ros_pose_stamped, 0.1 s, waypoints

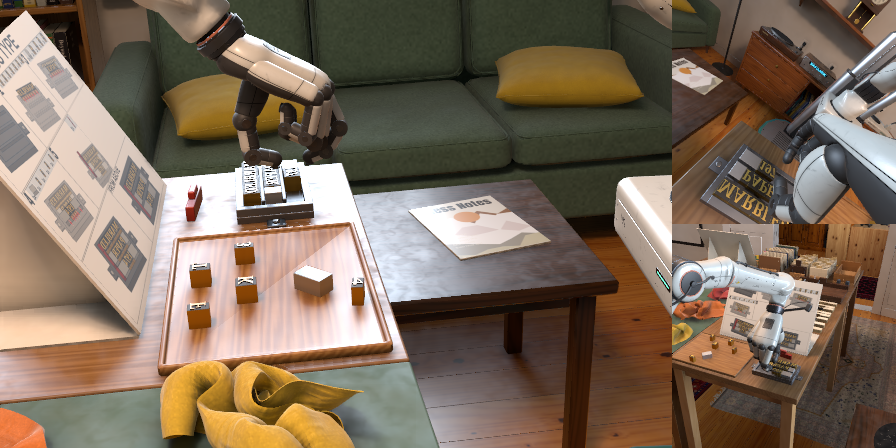R 599 -167 47, 0 0 -100, -99 -14 0, 15, tips 24 40 156, 25 88 157, 9 64 89, -14 61 80, -32 59 72. Camera 503 997 474, 4 -91 -40, -100 -2 -5
pose: {position: {x: 0.5985, y: -0.1672, z: 0.0469}, orientation: {x: -0.755, y: 0.655, z: 0.001, w: 0.003}}
gripper: {position: 0.0147}
thumb: {thumb_x: 0.0243, thumb_y: 0.0400, thumb_z: 0.1558}
index: {index_x: 0.0248, index_y: 0.0882, index_z: 0.1566}
middle: {middle_x: 0.0089, middle_y: 0.0638, middle_z: 0.0886}
ring: {ring_x: -0.0141, ring_y: 0.0612, ring_z: 0.0798}
little: {little_x: -0.0316, little_y: 0.0590, little_z: 0.0723}

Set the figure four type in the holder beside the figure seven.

pose: {position: {x: 0.5578, y: -0.0391, z: 0.0572}, orientation: {x: -0.908, y: 0.418, z: 0.002, w: -0.001}}
gripper: {position: 0.0101}
thumb: {thumb_x: 0.0243, thumb_y: 0.0433, thumb_z: 0.1551}
index: {index_x: 0.0247, index_y: 0.0887, index_z: 0.1565}
middle: {middle_x: 0.0089, middle_y: 0.0620, middle_z: 0.1044}
ring: {ring_x: -0.0140, ring_y: 0.0577, ring_z: 0.0905}
little: {little_x: -0.0298, little_y: 0.0560, little_z: 0.0840}
